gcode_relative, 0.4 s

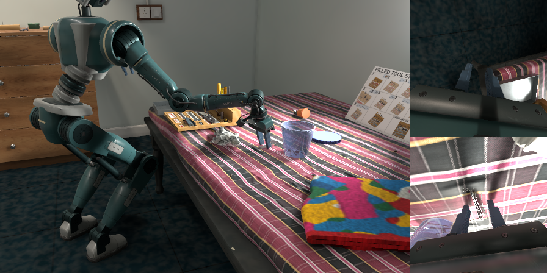R 376 -695 19, 28 -9 -96, 31 95 0, 36. L 459 314 182, 34 0 -94, 60 -77 22, 28. Base. Camera -864 -1469 575, 70 63 -34, 67 -75 0

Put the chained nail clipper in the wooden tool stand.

T1 G91 G1 X-0.1 Y0.0 Z-3.1 A0.0 B0.0 C0.0 S23.4
